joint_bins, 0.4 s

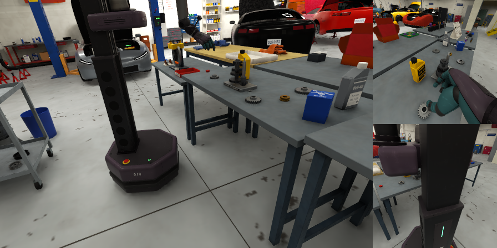R joints -20 63 11 108 57 -50 29, 545 159 877, 44 29 -85, 56 -83 1, 24, tips 15 20 124, 15 73 125, 6 44 74, -10 40 66, -22 39 60. Torso joints 812. Base. Camera 351 -1230 1059, -1 88 -47, 100 -3 -7

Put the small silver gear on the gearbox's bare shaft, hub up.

128 128 128 128 128 128 128 64 128 128 128 128 128 128 128 128 128 128 128 128 128 128 128 100 128 128 128
